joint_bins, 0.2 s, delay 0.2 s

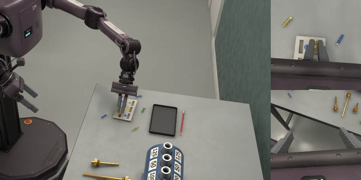R joints 64 136 -60 139 -36 21 -100, 369 -399 210, 65 22 -73, 51 -83 20, 110. L joints 78 -1 -77 39 -64 10 -138, 624 -127 37, 6 -59 -80, -100 -9 0, 8. Torso joints 642. Camera 989 -1344 1117, -20 77 -60, 95 30 8

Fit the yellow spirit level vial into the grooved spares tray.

128 128 128 128 128 128 128 255 127 128 127 127 129 128 127 14 128
